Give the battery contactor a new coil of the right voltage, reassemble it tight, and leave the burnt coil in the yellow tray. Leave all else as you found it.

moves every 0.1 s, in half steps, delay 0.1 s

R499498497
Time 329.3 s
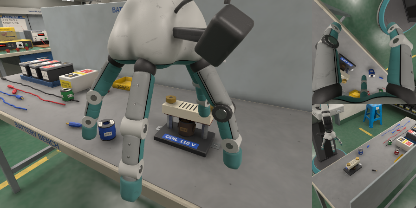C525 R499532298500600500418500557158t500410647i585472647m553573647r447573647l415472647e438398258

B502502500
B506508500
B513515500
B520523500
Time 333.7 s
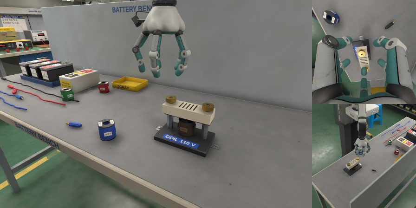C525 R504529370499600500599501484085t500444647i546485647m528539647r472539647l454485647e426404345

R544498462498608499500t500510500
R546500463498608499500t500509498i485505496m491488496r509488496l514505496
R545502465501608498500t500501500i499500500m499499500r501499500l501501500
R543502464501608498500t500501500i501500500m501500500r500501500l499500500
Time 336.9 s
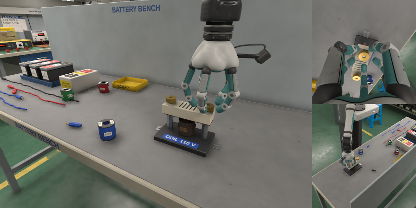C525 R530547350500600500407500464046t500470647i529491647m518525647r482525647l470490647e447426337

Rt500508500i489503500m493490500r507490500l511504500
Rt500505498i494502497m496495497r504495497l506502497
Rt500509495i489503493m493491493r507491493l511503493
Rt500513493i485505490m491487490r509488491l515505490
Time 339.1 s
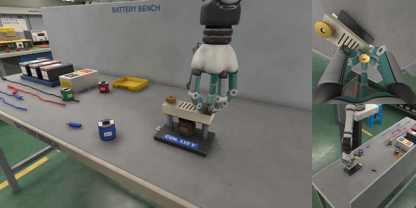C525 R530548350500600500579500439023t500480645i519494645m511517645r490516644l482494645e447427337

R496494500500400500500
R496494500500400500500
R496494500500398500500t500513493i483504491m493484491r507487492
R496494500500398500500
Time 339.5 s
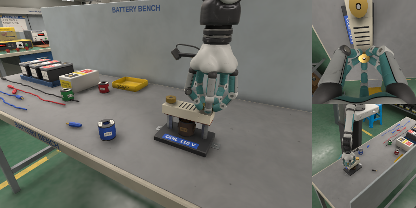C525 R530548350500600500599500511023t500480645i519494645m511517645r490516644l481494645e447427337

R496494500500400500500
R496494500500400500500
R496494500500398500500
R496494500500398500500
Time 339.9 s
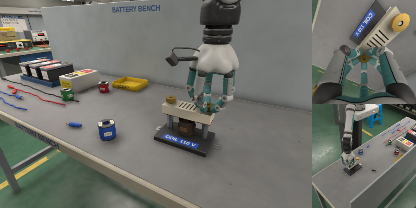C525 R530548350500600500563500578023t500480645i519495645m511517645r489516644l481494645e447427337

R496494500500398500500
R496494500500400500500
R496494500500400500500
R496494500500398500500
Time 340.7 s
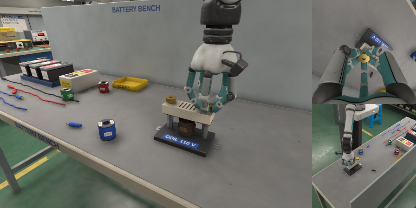C525 R530548350500600500424500565023t500480645i519494645m511516645r489515644l481494645e447427337

R496494498500398500500
R496494500500426500500
R496494500500468500500
hold
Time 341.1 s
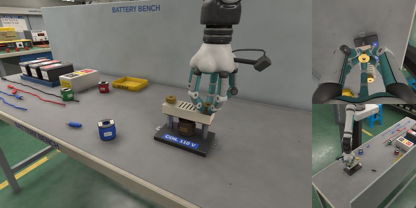C525 R530548350500600500400500509023t500480645i519494645m511516645r489515644l481494645e447427337

hold
Rt500510495i488503494m496489494r505491495l511505494
R496494498501502498500t500503499i496501499m499497499r501497499l503501499
R496494498500504500500t500499500i501500500m500501500r500501500l499500500
R496494498500512500500
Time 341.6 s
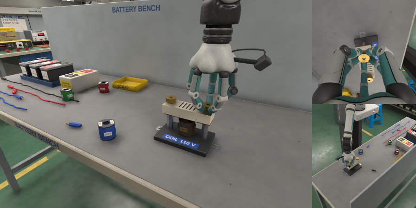C525 R530548350500600500400500509025t500479646i519494646m512517645r489516645l480494646e447427337

R498496499500538500500t500500499m500500499r500500499l500500499
R498496499500566500500t500500499i501500499m501501499r499500499l500500499
R496498498500586500500t500497500i503499500m502503500r497502500l497499500
R497498501500598500500t500496500i504499500r497502500l496498500
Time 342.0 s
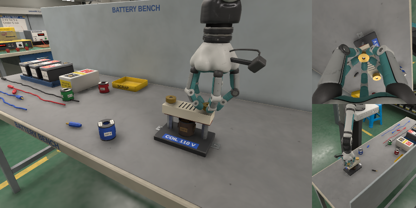C525 R530548350500600500410500544028t500477646i521493645m512518644r488518645l479494645e447427337

R497498501500602500500t500497500
R497498501500602500500m501501500l498499500
R498498499500602500500t500498501i502499501m502502501r499502501l498499501
R498498499500602500500i502499501m502502501r498502501
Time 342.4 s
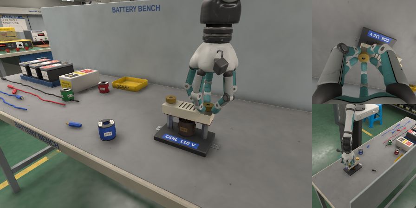C525 R530548350500600500466500594034t500474646i524493645m514520645r486520645l475492645e447427337

R496498498500602500500i502499501m502502501r498502501l498499501
R496498500500602500500t500499500r498502501
R497496501500604500500
R498496499500604500500
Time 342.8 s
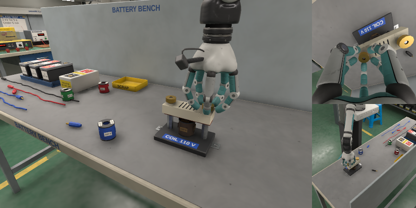C525 R530548350500600500543500590039t500472647i526492646m516522646r484522646l474491646e447427337

R498498499500602500500
R498498499500602500500
R497498501500602500500
R496498500500602500500
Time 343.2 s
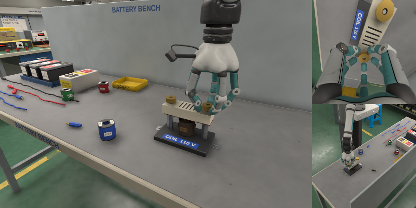C525 R530548350500600500594500534040t500472646i526492646m516522646r483523646l473491646e447427337

R496498498500604500500
R498496499500604500500
R498496499500602500500
R497498501500602500500
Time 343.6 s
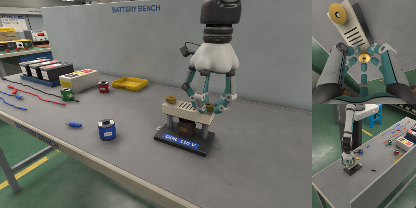C525 R530548350500600500590500457040t500472646i526492646m516522646r483523646l473491646e447427337

R496498500500602500500
R496496498500602500500
R498496499500602500500
R498498499500604500500
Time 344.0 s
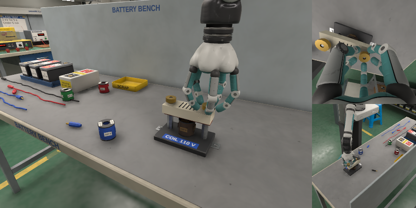C525 R530548350499600500534500406040t500472646i526492646m516522646r483523646l473491646e447427337

R497498501498604499500
R497498501498602499500
R497496501501602498500
R496496498501602498500
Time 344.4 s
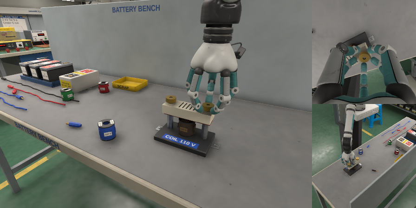C525 R530548350500600500457500410040t500472646i526492646m516522646r483523646l473491646e447427337

R496498498500602500500
R498498499500596500500
R498498499500560500500
hold
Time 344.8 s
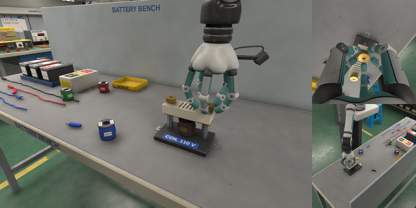C525 R530548350500600500408500461040t500472646i526492646m516522646r483523646l473491646e447427337

hold
hold
Rt500503500i497501500m499498500r502498500l503501500
R497498501500498500500t500507500i496501500m497495500r504495500l506502500
R497498501500496500500t500505500i495501500m495493500r506492500l509503500
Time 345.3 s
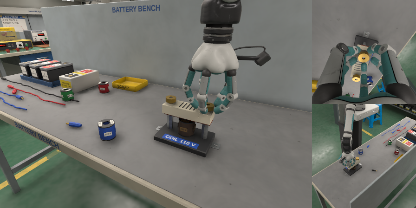C525 R530548350500600500407500463038t500473646i525492647m516522646r484522646l475491646e447427337

R497496501500492500500t500505500i495501500m498497500r503496500l504502500
R496496498500478500500t500505500i495502500m497497500r503496500l505502500
R496496498500458500500t500501500i497501500m499499500r501499500l501501500
R496498498500430500500t500505497i493502496m495494496r506492495l508503496
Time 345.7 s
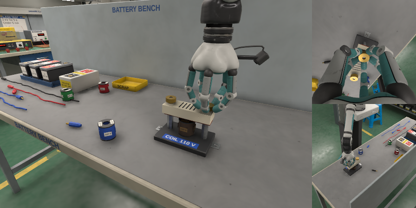C525 R530548350500600500412500452027t500479647i521493647m512517646r487517647l480493647e447427337

R496498500500408500500t500511493i486504491m491487492r511486490l516505491
R497498501501398498500t500515491i481506488m489484489r514482487l521507487
R498496499501394498500l519507488
R498496499500394500500r512483488
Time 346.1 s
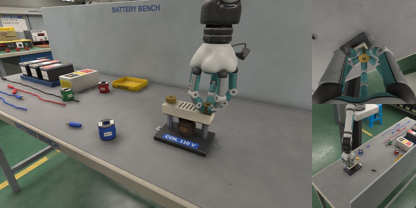C525 R530548350500600500464500407023t500480646i519493646m511516645r489516646l482494646e447427337

R497496501500394500500
R497496501500394500500t500513493
R497496501500396500500
R496494500500396500500
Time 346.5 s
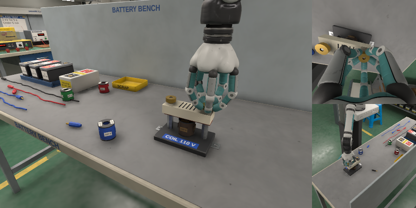C525 R530548350500600500543500410023t500480646i519493646m511515645r489516646l482495646e447427337

R496494500500394500500
R496496500502394501500
R496496500502394501500
R496496500500394500500r511482488l519505489
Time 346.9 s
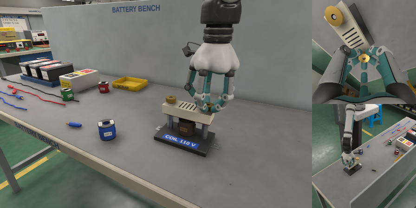C525 R530548350500600500595500468023t500480646i519494646m511516645r489516646l482495646e447427337

R496494500500396500500
R496494500500396500500
R496496500500394500500
R496496500500394500500
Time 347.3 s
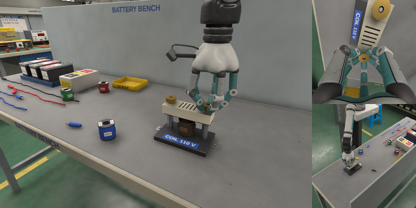C525 R531548350500600500589500546023t500480646i519494646m511516645r489516646l482494646e447427337

R496496500500396500500
R496496500500396500500
R496494498500394500500
R496494498500394500500
